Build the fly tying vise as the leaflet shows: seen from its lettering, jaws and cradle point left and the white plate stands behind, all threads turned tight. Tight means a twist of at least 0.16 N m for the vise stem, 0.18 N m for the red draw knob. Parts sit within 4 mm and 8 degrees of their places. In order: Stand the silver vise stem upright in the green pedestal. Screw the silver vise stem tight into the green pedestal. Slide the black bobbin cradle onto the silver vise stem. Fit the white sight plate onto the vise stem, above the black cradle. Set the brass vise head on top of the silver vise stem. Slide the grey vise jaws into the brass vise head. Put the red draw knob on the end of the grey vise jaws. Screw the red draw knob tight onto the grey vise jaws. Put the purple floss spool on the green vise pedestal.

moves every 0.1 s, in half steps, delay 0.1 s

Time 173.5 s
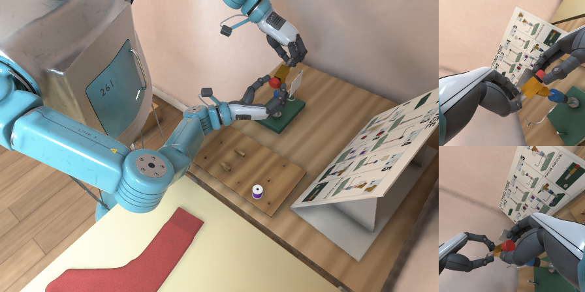C552 R530636400562472574578512439032t515523624i524570625m506571625e460619320 L542628416538592510431521569012t516468624i525441626m507441625e495571498

R498500502
R500500500497502496500
R500500500500500500500
hold
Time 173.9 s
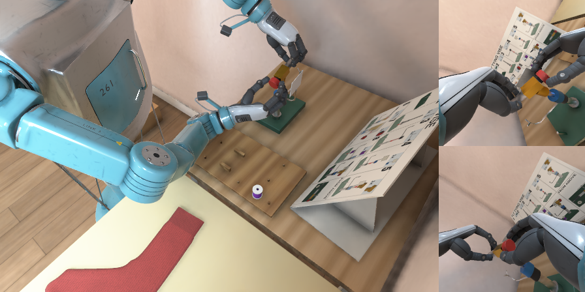C552 R529636401562472573575491434032t515523624i523571625m506571625e461621325 L542628416538592510431521569012t516468624i525441626m507441625e495571498

Rt500505500i500496500m500495500
hold
R502500500500500502500m500495500
R502500500502500502500t500499500i500496500m500495500
R500500500503498504500m500500499
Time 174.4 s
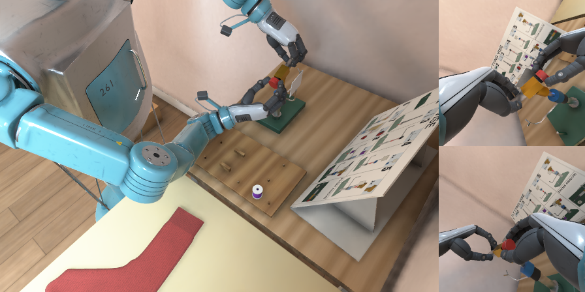C552 R529636401562472574575491434026t516526624i523567625m506567625e461620325 L542628416538592510431521569012t516468624i525441626m507441625e495571498

R500500500503498506500i500496501
R500500500508496509500i500496501m500501500
R500500500515494516500i500498500
R502502500530486538500t500506499m500498500
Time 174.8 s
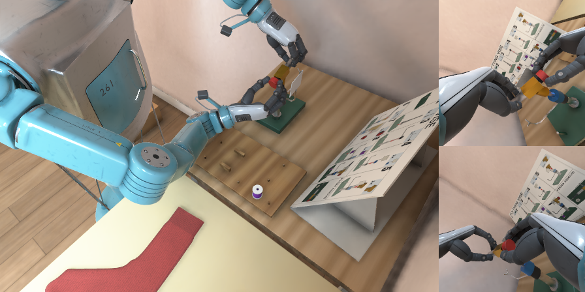C552 R529636401562472574576495435026t515525624i524564626m506567625e461620324 L542628416538592510431521569012t516468624i525441626m507441625e495571498

R502502500553476564500t500509498i499497498m500496498
R500502500570468584500t500507499i500498499m500497499
R500502500575466589500t501507499i499497499m500496499
R498500500575466591500t501509499i499496499m500496499
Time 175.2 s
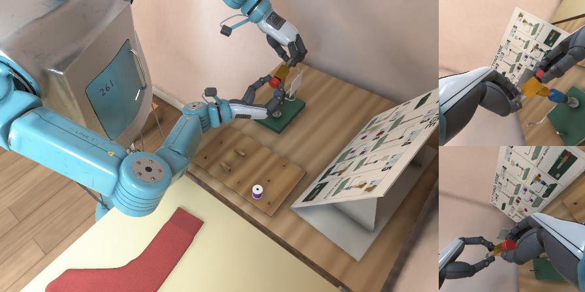C552 R530636401562472573575549455023t515526624i524563625m507566625e459617315 L542628416538592510431521569012t516468624i525441626m507441625e495571498

R498500500573464592500t502510498m499495498
R498502500573464592500t502511497i499494498m499494497
R498502500575464591500t502512496m499493497
R498500500575466591500t501513496i499493497
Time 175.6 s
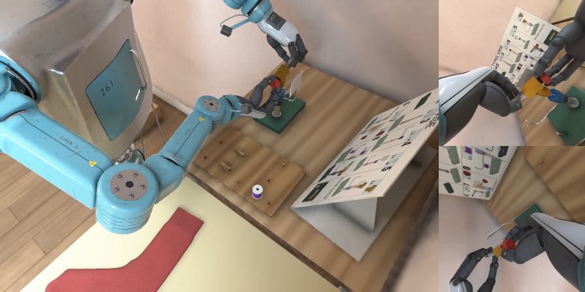C552 R529636401562473574528595512022t515528624i523564625m506566625e457607305 L542628416538592510431521569012t516468624i525441626m507441626e495571498

R500498500575466589500i499493498
R500498498575466589500t500512497i499492498e529472542
R500498498575464589500t500511497m500492497
R500498500575464591500
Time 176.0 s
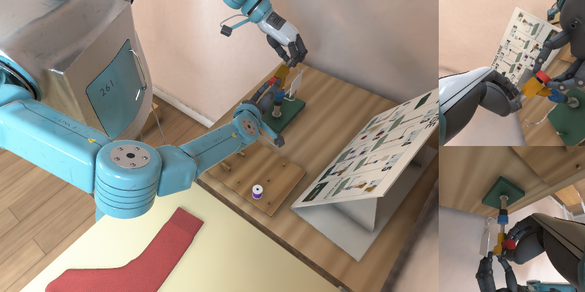C552 R530636401563472573461570560021t516529624i524564625m506567625e462596308 L542628416538592510431521569012t516468624i525441626m507441626e495571498

R498498500575464589500
R498496498560472569500
R498496498532486535500
Rt500509498i498493498m500494498
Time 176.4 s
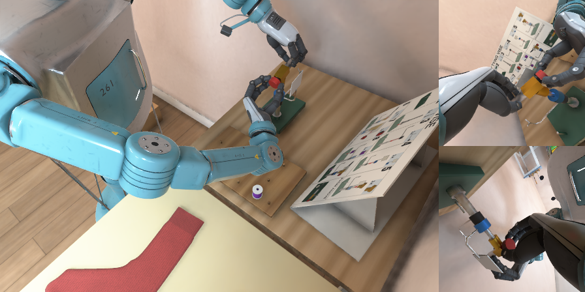C552 R530636401562473574423500564021t516529624i524564625m506566625e465609323 L542628416538592510431521569012t516468624i525441626m507441626e495571498

Rt499510497i498492497m500494498
Rt499511497
Rt499509498i499494498m500495498
R500498498497500494500t500503500i500498500m500498500
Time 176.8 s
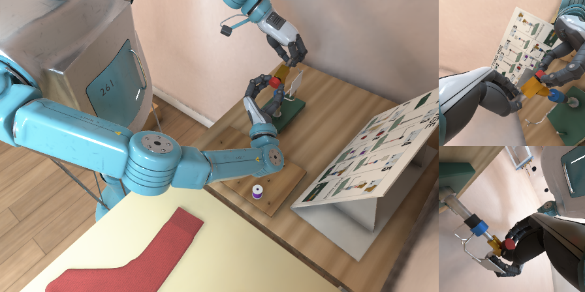C552 R530636401562473574422493562021t517528624i524564625m506566625e464611324 L542628416538592510431521569012t516468624i525441626m507441626e495571498

R500498498494502491500t500499500i500501500m500501500
R500498498485506482500t500499500i500502500m500502500
R500498498475512470500t499498500i499502500m500502500e502460463
R500500498455522444500t499498500i499502500m500503500
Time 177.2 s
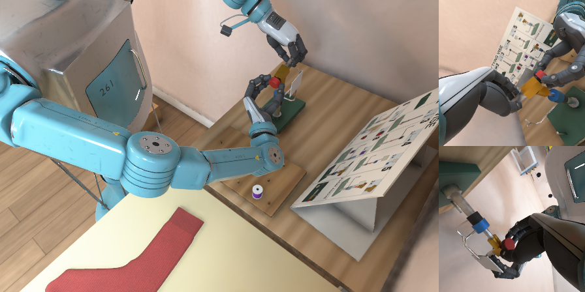C552 R530636401561473574424505565025t517527624i525567626m506568625e465609322 L542628416538592510431521569012t516468624i525441626m507441626e495571498

R500502500435530423500t499497500i499502500
R498500498425532413500t500498500
R498500498423534409500t500499500i500501500
R500502500423534409500
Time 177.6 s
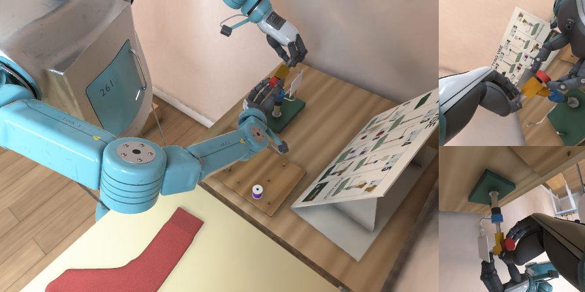C552 R529636401562472573452561563030t517524624i524569626m506570625e463597310 L542628416538592510431521569012t516468624i525441626m507441626e495571498

R500504500423534411500i500502500
R500502500423534411500t499500500e479572497
R502500498425536409500t499499500
R504500497425536409500
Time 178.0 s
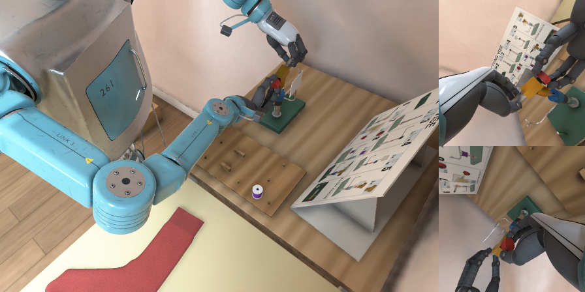C552 R529636401561473574519596520031t517524624i524571626m506570625e458605304 L542628416538592510431521569012t516468624i525441626m507441626e495571499

R502500500427536410500t499499500
R500500502427536410500
R498502502432532416500
R498502502457520444500
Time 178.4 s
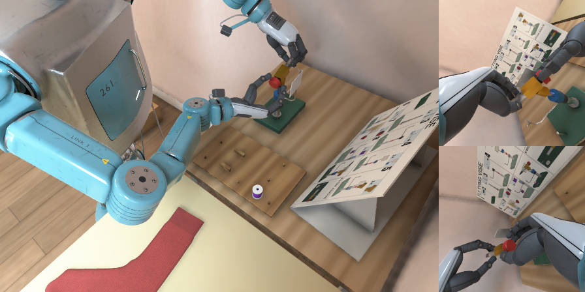C552 R530636401562473574574551457032t515523624i524571626m506570625e458618313 L542628416538592510431521569012t516468624i525441626m507441626e495571498

R498502502484508478500
hold
hold
hold
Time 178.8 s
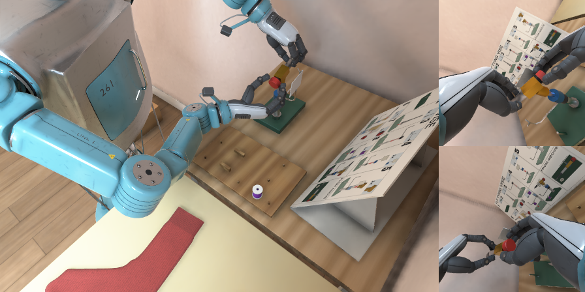C552 R529636401561472574578531446032t515523624i524571626m506570625e458621318 L542628416538592510431521569012t516468624i525441626m507441626e495571498

R502502500t500504500i500494500m500495500
R502504500502502502500 Lt505482494m499508496
Rt500504500i500494500m500495500
R502502498502500502500t500499500i500494500m500495500
R502500498503500504500t500501500i500498500m500499500
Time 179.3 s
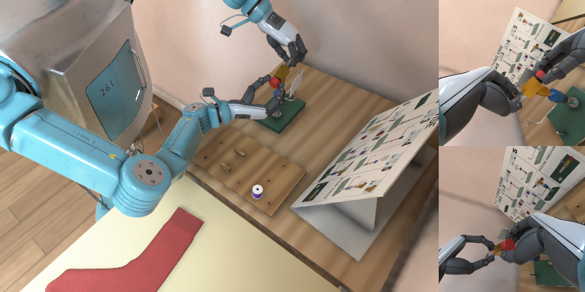C552 R529636401562471573578533446025t516525624i524566626m506566626e458621318 L542628416538592510431521569012t516468624i525441626m507441625e495571498

R500500500505498505500t500507499i499497499m500498499
R500500500512494512500t501514497i499496498m500496498
R500500500520490523500t501517496i499494498m500494497
R500502500538482547500t501515496i499493498
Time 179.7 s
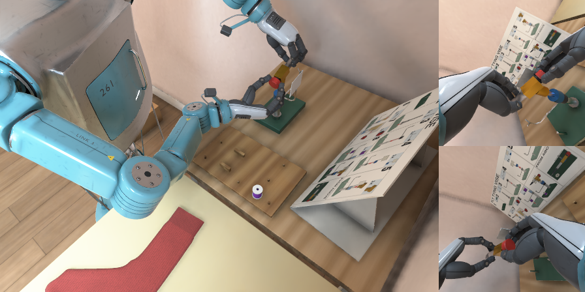C552 R530636401562471573577541451023t515527624i524564625m506565625e458621317 L542628416538592510431521569012t517468624i525441626m506441625e495571499

R502502500555474566500t501513497m500493498
R500502500565470575500t501510498i499494499m500494498
R500500500565470577500t502512497m499493498
R500502500565468579500t502514496i499494498
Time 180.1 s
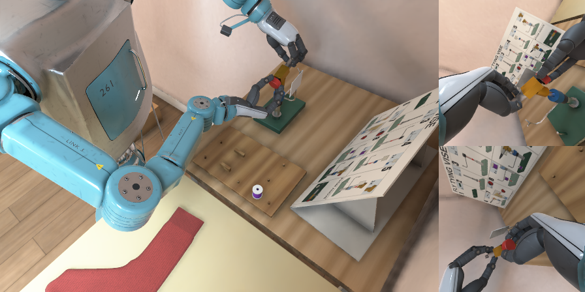C552 R530637401562471572552585489022t515527624i524563626m507565625e456616309 L542628416538592510431521569012t516468624i525441626m506441625e495571498

R498502502565468579500t502513497
R498500502565468579500t502514496i499494498
R498500500565468579500t503515496i499493498m500492497
R500498500567470576500
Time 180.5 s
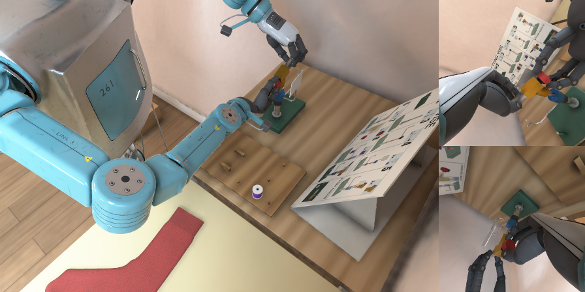C552 R530637401563472573503594534022t515527624i524563625m506565625e458604304 L542628416538592510431521569012t516468624i525441626m506441625e495571498

R500498500567470576500
R500498500565468577500
R500496500565468577500
R498498500567468578500
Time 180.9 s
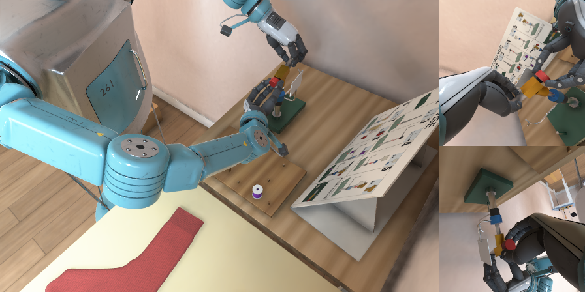C552 R530637401563472573443547567022t515528624i524564625m506565625e464598312 L542628416538592510431521569012t517468624i525441626m506441625e495571498

R498498500564470573500
R498496498542482546500t502512497i499494498m499493497
Rt502510498i499495499m499494498
R500498498
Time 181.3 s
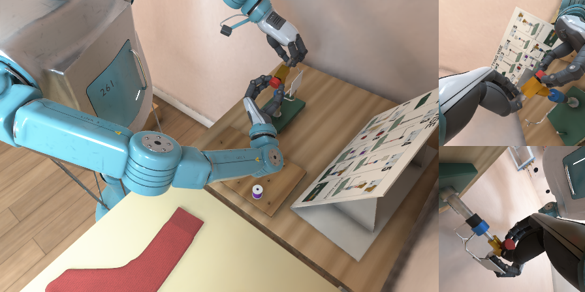C552 R530637401562472573423494563022t516527624i525564625m506565625e465611324 L542628416538592510431521569012t517468624i525441626m506441625e495571498

Rt501512497i498493498
Rt501513496m500493497
R500498498500500498500t500507499i499496499m500496499
R500498498497502496500t500499500i501500500m500500501
R500498500490504489500i500501500m500501500 Lt503482494m499507498
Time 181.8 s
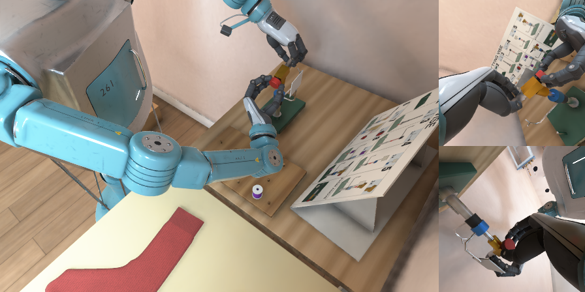C552 R530637401562472573423494563022t516527624i524564626m506565625e465611324 L542628416538592510431521569012t517468624i525441626m506441625e495571498

R500498500482508479500t500499500i500502500m500502500
R502500500468514463500t500498500i500502500m500503499
R500502500452522443500t500497500i500503500m500503500
R500500498440528431500t500496500i500504500m500504500
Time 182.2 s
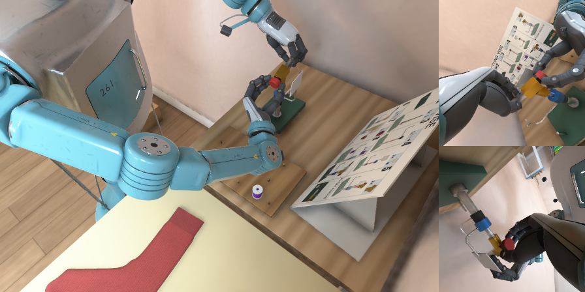C552 R530636401562472573426509566026t517525625i525567626m506567626e465606319 L542628416538592510431521569012t516468624i525441626m506441626e495571498

R500500498438528427500t500498500i500504500
R500500500436528427500t499500500i499502500
R500502500436530427500
R500500498450524443500
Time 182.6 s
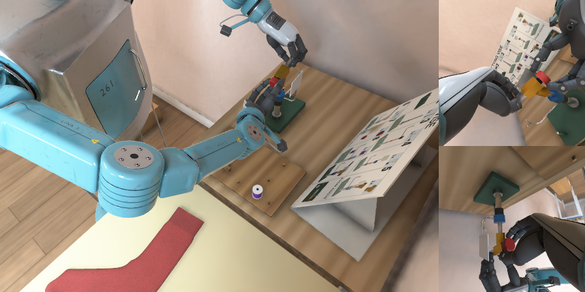C552 R530636401562471573464573559033t516522625i525571626m506571626e461598307 L542628416538592510431521569012t516468624i525441626m506441626e495571498

R502500498475512472500t499500500
hold
hold
R500502500
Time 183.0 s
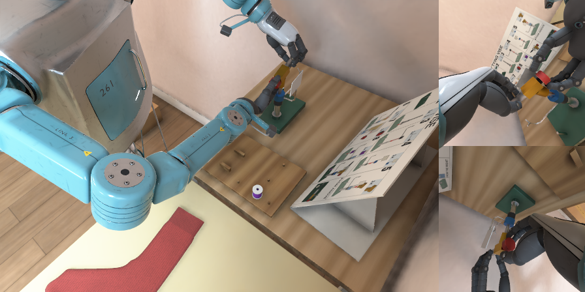C552 R530636401562471573492590542033t515523625i524571626m506571626e459600304 L542628416538592510431521569012t516468624i524441626m506441626e495571498

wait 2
R500502500
R500502502
R500502502
hold
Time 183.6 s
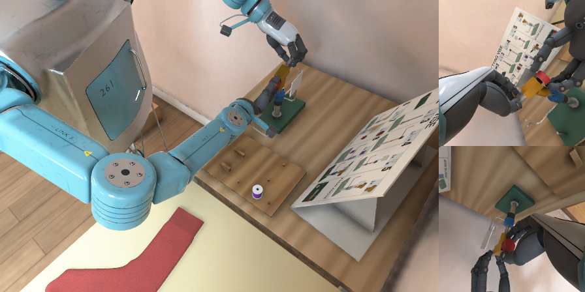C552 R530636401562471573491590543033t515523625i524571626m506571626e459601304 L542628416538592510431521569012t516468624i524441626m506441626e495571498

hold
hold
R498500500502500500500t500506500i500493500m500494500
R498498498504500497500
R500498498504498499500i500493500
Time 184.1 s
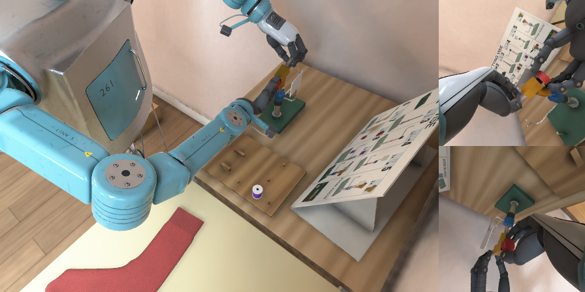C552 R529636401562471572492590544028t515525625i524568626m506569626e459601304 L542628416538592510431521569012t516468624i524441626m506441626e495571498

Rt500502500i500497499m500497500
R500500500502498502500t501509498i499492498m500495498
R500500500503498506500t502520494i498487496m500490496
R500500500510496513500t503527490i497484495m500486494
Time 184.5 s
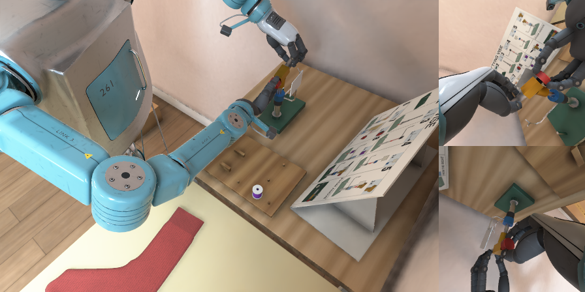C552 R529636401562470573491589545024t515527625i524566626m506566626e459602304 L542628416538592510431521569012t516468624i524441626m506441626e495571498

R500500500518492521500
R500500500527486532500t503520494i498487496m499490496
R502500498535482541500t503518494
R500500498538482545500
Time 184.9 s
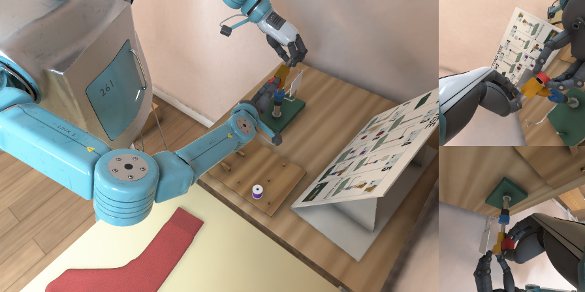C552 R529636401562470573471577556021t514529624i525565626m506565625e460600305 L542628416538592510431521569012t516468624i524441626m506441626e495571498

R500500500538482545500t503519494
R500502500539480544500
R500502500539480544500e512524539
R498500500539480544500
